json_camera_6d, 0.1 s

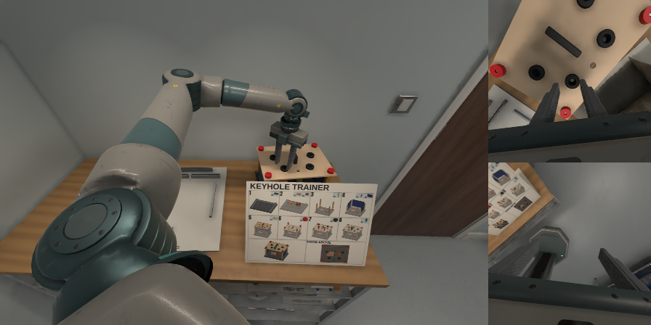R 462 149 158, 0 75 66, 68 49 -55, 128. L 160 5 778, 0 75 66, 77 42 -48, 44. Base. Head 47 41. Camera 719, 0 -75 -66
{"right": {"position": [0.462, 0.149, 0.158], "rotation": [0.737, -0.445, 0.509, 0.676, 0.486, -0.554], "gripper": 0.128}, "left": {"position": [0.160, 0.005, 0.778], "rotation": [0.639, -0.509, 0.576, 0.769, 0.420, -0.482], "gripper": 0.044}, "base": [0.000, 0.000, 0.000], "head": [0.828, 0.715]}

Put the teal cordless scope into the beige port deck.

{"right": {"position": [0.461, 0.149, 0.158], "rotation": [0.737, -0.445, 0.509, 0.676, 0.486, -0.554], "gripper": 0.128}, "left": {"position": [0.106, -0.005, 0.771], "rotation": [0.639, -0.508, 0.577, 0.769, 0.419, -0.483], "gripper": 0.044}, "base": [0.000, 0.000, 0.000], "head": [0.828, 0.715]}
